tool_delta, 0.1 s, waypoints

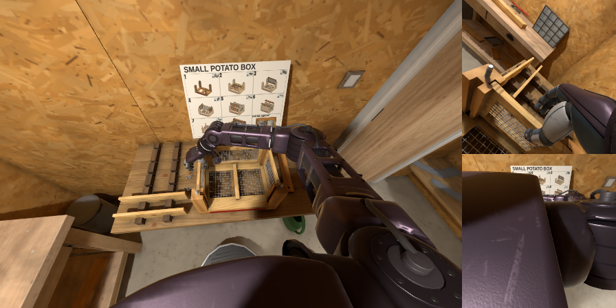R -136 546 321, 4 100 -1, -99 4 -11, 36, tips 12 15 105, 18 64 106, 3 64 105, -11 64 102, -23 66 92. Base. Head -11 54. Camera 754, 0 81 58, 100 0 0

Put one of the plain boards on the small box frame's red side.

R501506482498499508499t500500500i500500500m500501500r500499500l500500500 B501500500
